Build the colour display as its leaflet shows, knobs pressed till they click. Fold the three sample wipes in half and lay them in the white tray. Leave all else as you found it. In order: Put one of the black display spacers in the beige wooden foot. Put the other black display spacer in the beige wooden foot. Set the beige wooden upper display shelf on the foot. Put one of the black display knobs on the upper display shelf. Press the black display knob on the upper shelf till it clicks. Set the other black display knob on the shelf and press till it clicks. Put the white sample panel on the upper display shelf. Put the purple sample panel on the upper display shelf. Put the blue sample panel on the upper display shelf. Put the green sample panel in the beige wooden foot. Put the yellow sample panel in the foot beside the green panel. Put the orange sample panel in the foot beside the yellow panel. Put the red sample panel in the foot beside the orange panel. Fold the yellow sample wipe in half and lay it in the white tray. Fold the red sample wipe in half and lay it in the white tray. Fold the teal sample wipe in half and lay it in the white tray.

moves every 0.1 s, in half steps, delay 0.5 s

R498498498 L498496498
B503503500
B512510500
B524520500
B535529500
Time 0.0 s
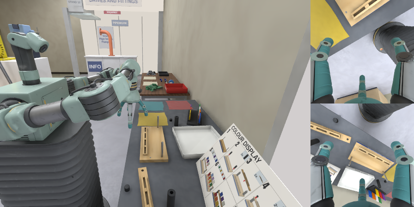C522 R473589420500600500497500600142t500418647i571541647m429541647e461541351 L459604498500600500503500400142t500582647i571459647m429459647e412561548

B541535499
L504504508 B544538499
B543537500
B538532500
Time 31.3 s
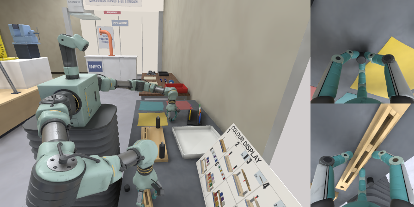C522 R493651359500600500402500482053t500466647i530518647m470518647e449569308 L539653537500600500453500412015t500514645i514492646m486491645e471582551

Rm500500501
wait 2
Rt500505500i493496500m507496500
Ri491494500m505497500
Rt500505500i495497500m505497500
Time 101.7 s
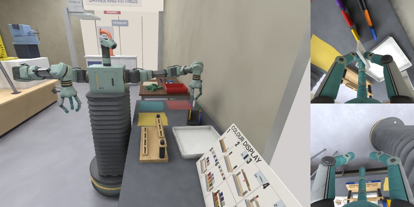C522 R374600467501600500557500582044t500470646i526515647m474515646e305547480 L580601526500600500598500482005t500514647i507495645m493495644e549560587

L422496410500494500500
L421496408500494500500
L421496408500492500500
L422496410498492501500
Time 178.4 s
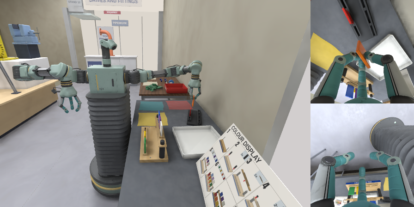C522 R374600467501600500557500582044t500470646i526515647m474515646e305546480 L575598524501600500598499482005t500514646i507495644m493495644e549559586

L395468438501488502500t500485492i499509497m502510496
L418476454
L445484470
L468490484498498501500
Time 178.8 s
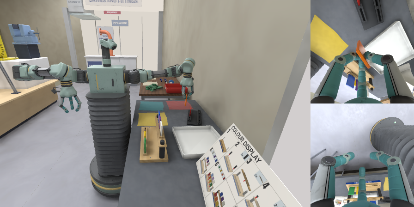C522 R374599466501600500557500582044t500470646i526515647m474515646e305546480 L560594514501600501599499487005t500514646i507495644m493495644e550559580

L481494491498498501500
L482494495
L484494494
L483494492
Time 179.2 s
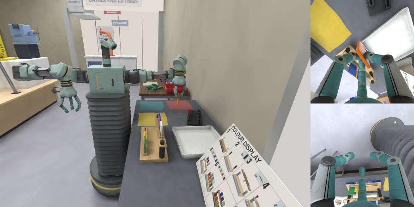C522 R374600466501600500557500582044t500470646i526515647m474515646e305546480 L544589504501600500600499493005t500514646i507495644m493495644e552560567

L483496492500498500500
L483498492
L484498494
L484496494
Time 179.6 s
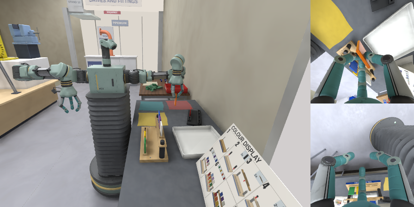C522 R374599467501600500557500582044t500470646i526515647m474515646e305546480 L539588501500600500600500494005t500514646i507495644m493495644e552561562

L484494494
L484494494
L484492494501498497500
L482492495
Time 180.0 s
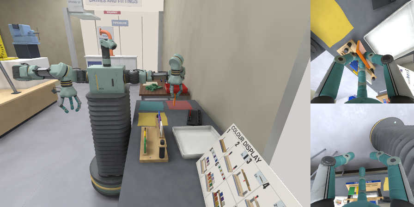C522 R374600466501600500557500582044t500470646i526515647m474515646e305546480 L537588500500600500600500495005t500514646i507495644m493495644e553562560

L468492484
L441492465499498498500
Re503502501 L413490449501496497500e488470420
L397490437501494497500e481458405
